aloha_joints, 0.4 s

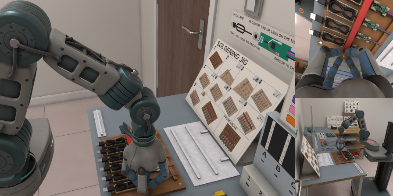R joints 53 -60 15 124 0 41 19, 476 -92 855, 0 0 -100, 98 -20 0, 18, tips 0 -18 157, 18 0 157, 0 20 157, -19 0 157. Torso joints 551. Base. Camera 454 -601 1459, 5 84 -53, 100 -7 -2
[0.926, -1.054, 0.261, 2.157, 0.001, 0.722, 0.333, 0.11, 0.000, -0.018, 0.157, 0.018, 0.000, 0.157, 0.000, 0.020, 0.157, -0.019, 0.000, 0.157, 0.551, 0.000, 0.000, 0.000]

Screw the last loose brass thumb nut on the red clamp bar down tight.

[0.878, -0.988, 0.244, 2.181, 0.002, 0.718, 1.239, 0.02, 0.000, -0.003, 0.149, -0.005, 0.000, 0.144, 0.000, -0.003, 0.144, 0.004, 0.000, 0.144, 0.551, 0.000, 0.000, 0.000]
